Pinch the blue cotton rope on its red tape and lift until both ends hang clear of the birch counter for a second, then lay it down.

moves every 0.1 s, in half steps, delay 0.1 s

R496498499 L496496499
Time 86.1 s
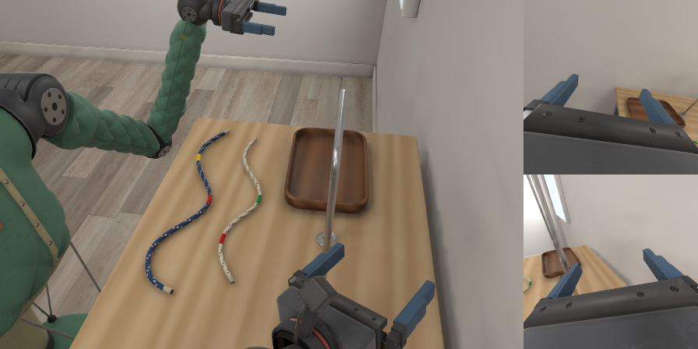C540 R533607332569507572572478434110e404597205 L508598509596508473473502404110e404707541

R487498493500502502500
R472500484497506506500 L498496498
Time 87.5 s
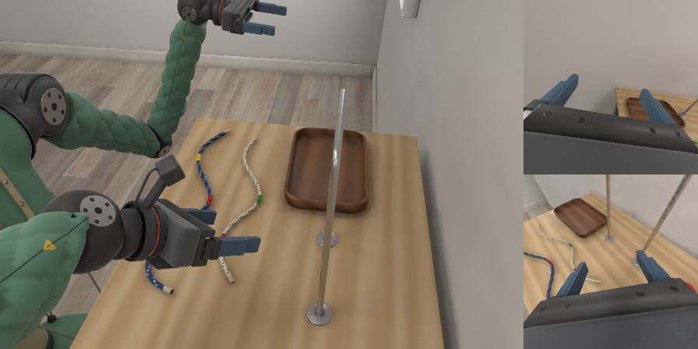C540 R482615362563562547570480432077e400550220 L508598509596508473473502404110e405707541

R441518592475488524500e564392610
R445518593475486524488e564400619
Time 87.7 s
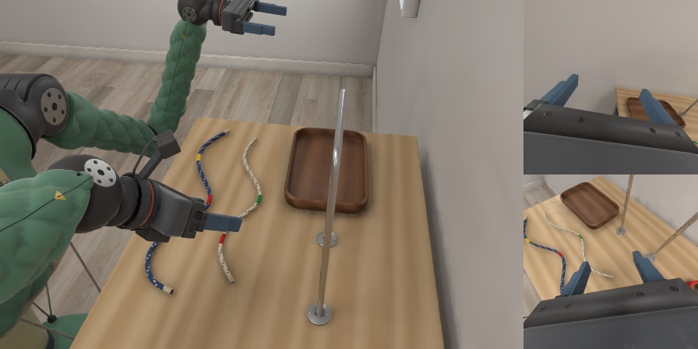C540 R476617372555571543575480437066e407538232 L508598509596508473473502404110e405707541

R452520590475482524500e565424615
R456524589477480524489e570448612
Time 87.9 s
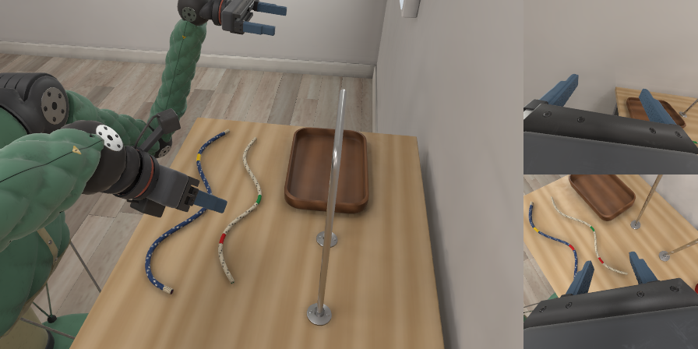C540 R471620382545580540581482444055e413529245 L508598509596508473473502404110e405706541

R463528582479480522500e575468606
R467532577477480522488e580486599
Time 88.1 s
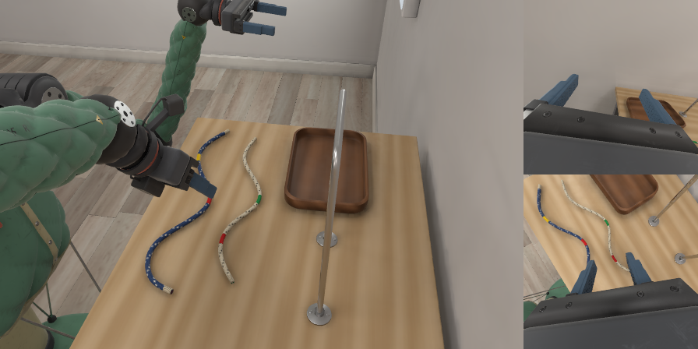C540 R468622389538585537585484450053e420525256 L508598509596508473473502404110e405706541

R472532568480480520500e580504589
R481532557482482517500e575516574
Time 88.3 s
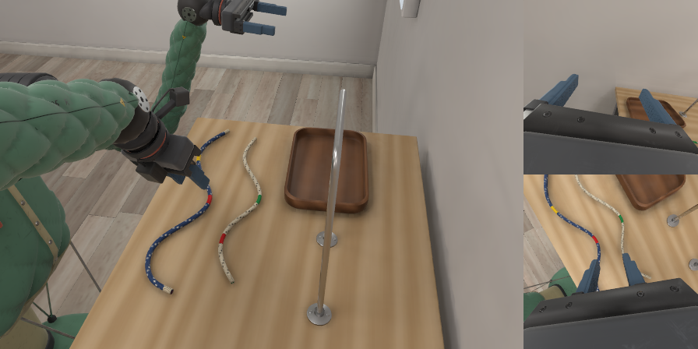C540 R465626397528590532590487458041e428524266 L508598509596508473473502404110e405706541

R487532544487486512500e563520561
R493532533495490507500e550518548
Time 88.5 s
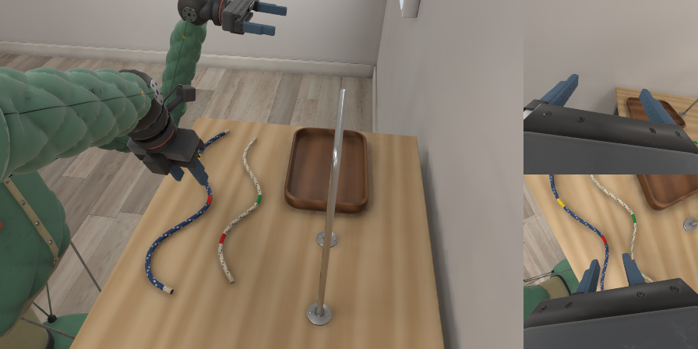C540 R464630402522593528592489463041e434526273 L508598509596508473473502404110e405706541

R498526520497496504500e536514536
R500520512e528512526
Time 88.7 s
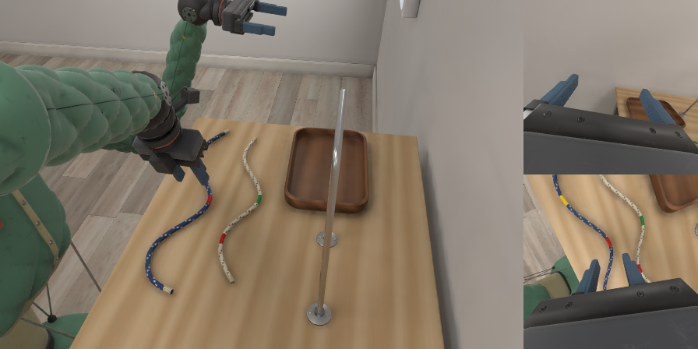C540 R464634405520594527593490465041e438526277 L508598509596508473473502404110e405706541

R499514506e519512516
R500508502e514508511
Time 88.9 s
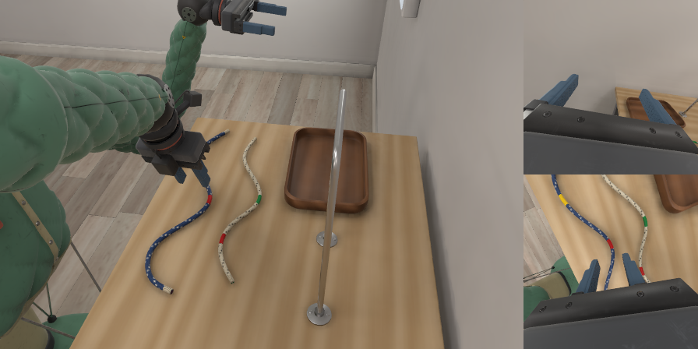C540 R464636406520594527593490465041e439527279 L508598509596508473473502404110e405706541

R500502500e511506506
Re509506504
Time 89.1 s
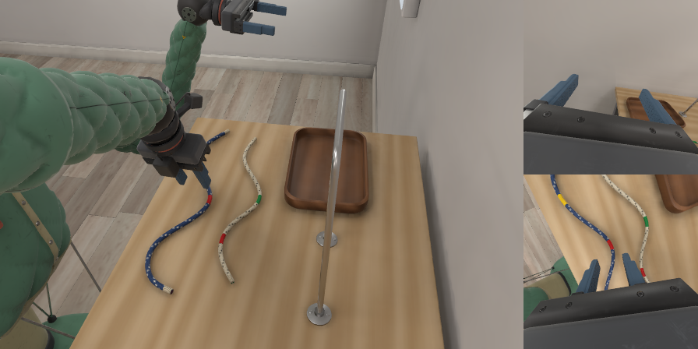C540 R464636406520594527593490465041e440527279 L508598509596508473473502404110e405706541

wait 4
R496496497
R494496497
